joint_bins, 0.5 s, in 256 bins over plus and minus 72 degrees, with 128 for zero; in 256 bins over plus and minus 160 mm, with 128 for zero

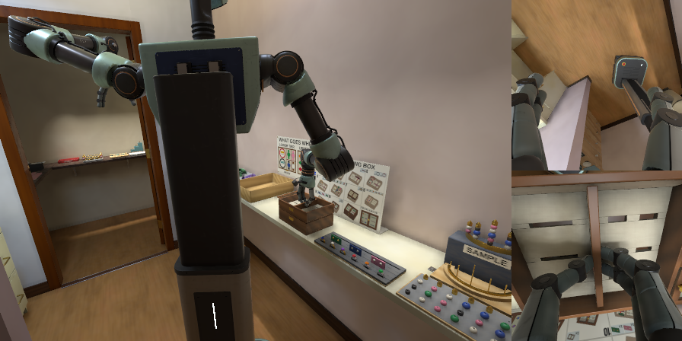R joints -13 27 102 29 -82 -25, 367 -356 104, 8 5 -100, 86 50 9, 3, tips 0 -10 145, 12 10 147, -12 10 146. L joints 12 115 104 -63 96 -78, 385 488 612, 0 0 -100, 0 -100 0, 126, tips 0 75 145, 12 -74 147, -12 -74 147. Torso joints 935. Base. Camera -713 -155 569, 96 3 -26, 2 -100 -5

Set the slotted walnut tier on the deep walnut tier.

128 128 127 128 128 128 0 128 127 129 128 127 128 128 127 127 128 128 128 128 128 128 255 128 128 128 128 128 128 128 128 128 128 128 128 128
